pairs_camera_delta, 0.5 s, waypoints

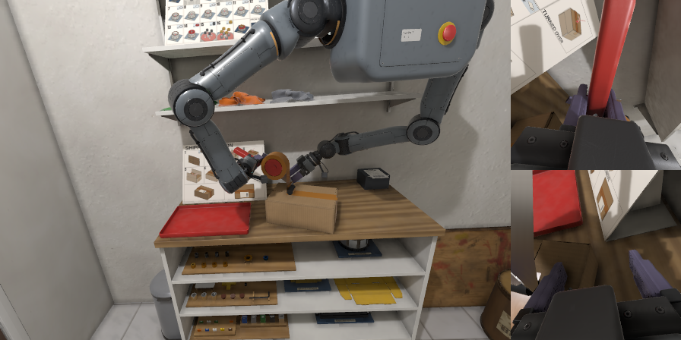R 157 37 1118, -75 61 27, 7 -32 94, 94. L 10 -39 1038, 42 -33 85, 36 -79 -49, 26. Base. Camera 545, -7 -94 -34

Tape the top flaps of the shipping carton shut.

R: position x=+4 y=+10 z=+1 rotation rx=+1.3 ry=+0.4 rz=-1.5 grip=-1 | L: position x=-68 y=+3 z=+30 rotation rx=-0.5 ry=-0.3 rz=-0.3 grip=-26 | base forward=+0 left=+0 turn_left=+0.0
